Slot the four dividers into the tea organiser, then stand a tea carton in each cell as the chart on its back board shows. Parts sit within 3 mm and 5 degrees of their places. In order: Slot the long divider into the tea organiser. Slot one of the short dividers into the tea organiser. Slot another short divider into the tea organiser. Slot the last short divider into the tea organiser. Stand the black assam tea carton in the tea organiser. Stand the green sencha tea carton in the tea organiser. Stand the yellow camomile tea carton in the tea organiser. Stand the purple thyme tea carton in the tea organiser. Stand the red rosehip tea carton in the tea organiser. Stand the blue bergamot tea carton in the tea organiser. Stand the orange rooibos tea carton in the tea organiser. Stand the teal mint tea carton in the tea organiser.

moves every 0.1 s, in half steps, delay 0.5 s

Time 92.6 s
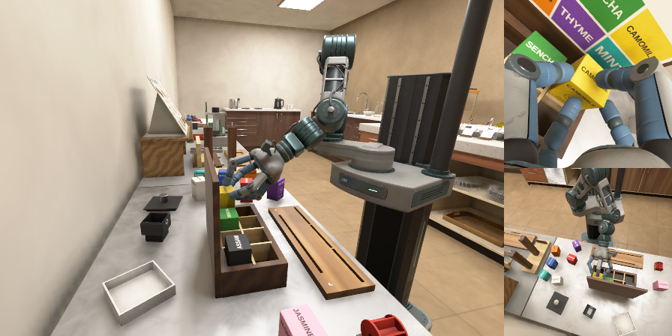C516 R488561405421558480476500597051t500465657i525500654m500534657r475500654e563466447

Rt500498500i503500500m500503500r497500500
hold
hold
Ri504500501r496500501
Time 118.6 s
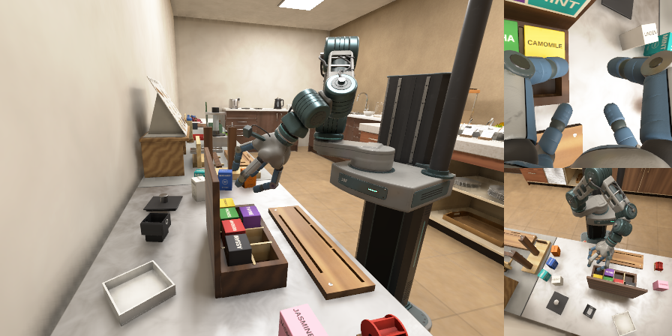C516 R497555418444576532545496589068t500456657i543500657m500543658r457500657e563468443

R468504586503538503500
R466504581504538504500
R466504581504538504500
R465504583503538506500
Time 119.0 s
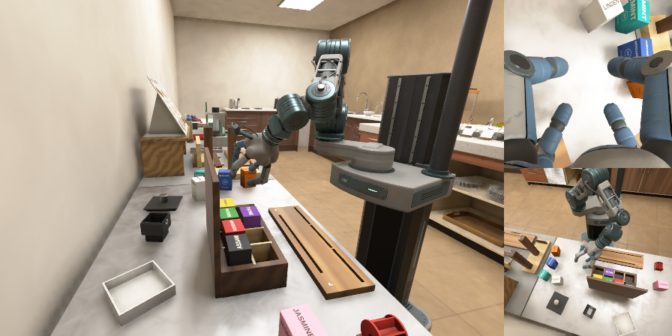C516 R493557437453574548569496573068t500456657i544500657m500543658r457500657e559470445

R462504583502538504500
R461504581503538503500
R456502580503536503500
R458504576504536504500
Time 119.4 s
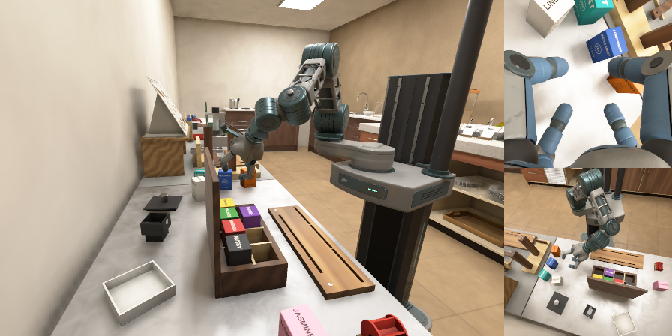C516 R487558456467572561586496550068t500456657i544500657m500543658r457500657e550473447

R466508562504530504500
R477510542503520503500
R488506521501510501500
hold
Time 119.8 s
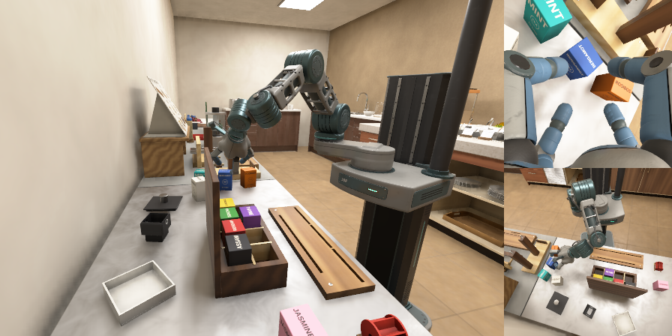C516 R479559473484571569597498524068t500456657i544500657m500543658r457500657e539477449

hold
hold
R500518494
R501538490
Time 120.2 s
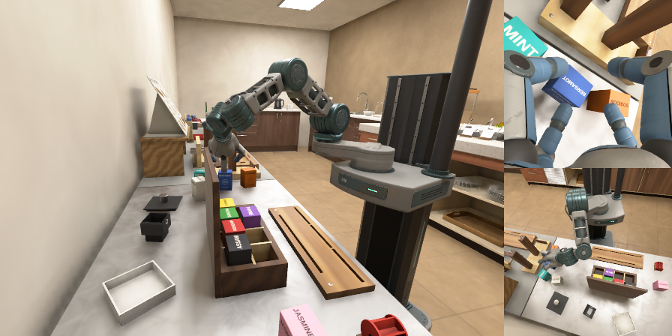C516 R473560484496569572600499506068t500456657i544500657m500543658r457500657e527483451

R501550490499500501500e497532497
R501550493
R501542499
R500532500
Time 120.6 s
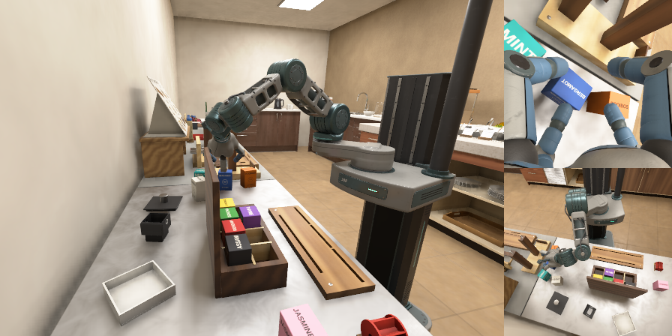C516 R473560485497569572600500504068t500456657i544500657m500543658r457500657e526483451

R500518500
hold
hold
Rt500505500i495500500m500494499r505500500
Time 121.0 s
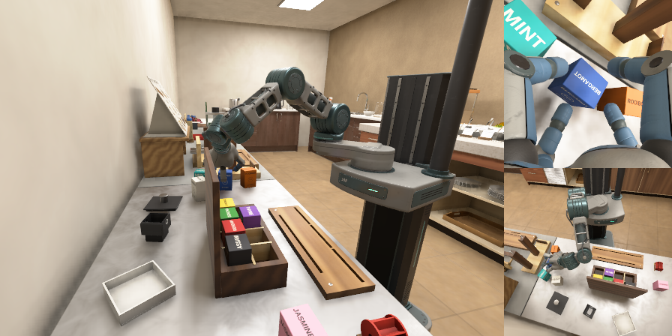C516 R473571484497569572600500504068t500456657i544500657m500543658r457500657e525489450

hold
Rt500505500m500494500r505500500
Rt500505500i496500500m500495500r505500500
Rt500504500i496500500
Rt500501499m500497499r503500499
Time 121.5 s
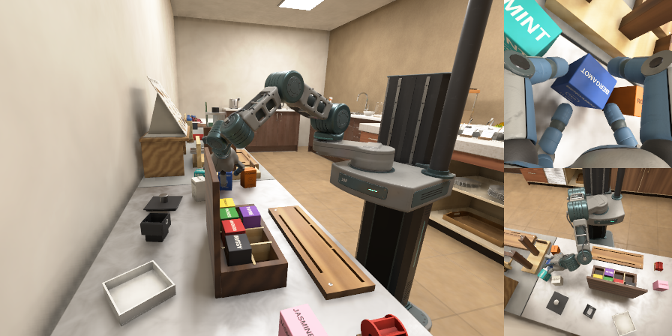C516 R473574483497569572600500504068t500456657i544500657m500543658r457500657e524492450

Rt500504499i494500498m500493498r506500498
Rt500507498i490500497m500488496r510500497
Ri490500497m500488496r510500497
Rt500508497i492500497m500487496r508500497
